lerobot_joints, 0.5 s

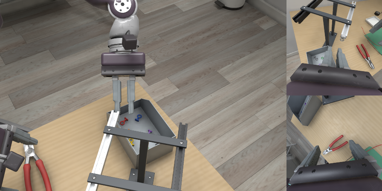R joints 17 28 5 103 36 43 122, 495 -229 934, 21 35 -91, 28 -92 -29, 94. L joints -8 33 55 22 -124 -54 -92, 637 -41 962, 30 -72 -62, -94 -35 -4, 18. Torso joints 636. Camera 784 -414 1481, -18 62 -76, 94 33 5
{"right_j1.pos": 17.1, "right_j2.pos": 28.5, "right_j3.pos": 5.0, "right_j4.pos": 103.4, "right_j5.pos": 36.2, "right_j6.pos": 42.7, "right_j7.pos": 121.9, "right_grip.pos": 100, "left_j1.pos": -7.7, "left_j2.pos": 33.2, "left_j3.pos": 54.8, "left_j4.pos": 22.1, "left_j5.pos": -123.6, "left_j6.pos": -54.4, "left_j7.pos": -91.7, "left_grip.pos": 20, "t1.pos": 636.3}

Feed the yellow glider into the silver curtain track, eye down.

{"right_j1.pos": 17.1, "right_j2.pos": 28.4, "right_j3.pos": 5.0, "right_j4.pos": 103.4, "right_j5.pos": 36.2, "right_j6.pos": 42.6, "right_j7.pos": 121.9, "right_grip.pos": 100, "left_j1.pos": -10.1, "left_j2.pos": 49.6, "left_j3.pos": 39.4, "left_j4.pos": 24.5, "left_j5.pos": -147.0, "left_j6.pos": -48.6, "left_j7.pos": -68.1, "left_grip.pos": 20, "t1.pos": 636.3}
